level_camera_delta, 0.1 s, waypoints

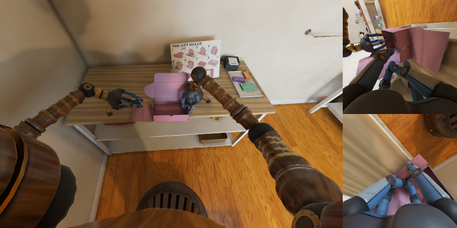R 130 745 580, -6 100 0, -99 -6 -10, 0, tips 0 29 152, 32 5 190, -1 30 187, -31 3 189. L -218 673 540, 85 53 6, -38 69 -62, 0, tips 0 -26 162, 32 -5 189, -1 -35 190, -32 -3 190. Base. Head 8 55. Camera 1608, 0 82 57, 100 0 0

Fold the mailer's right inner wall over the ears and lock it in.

R503503499500499499500t500496509i501502500m494488496r500503500 L501501500t500499499i500500500m500502500r501500500 B500500500 E501500
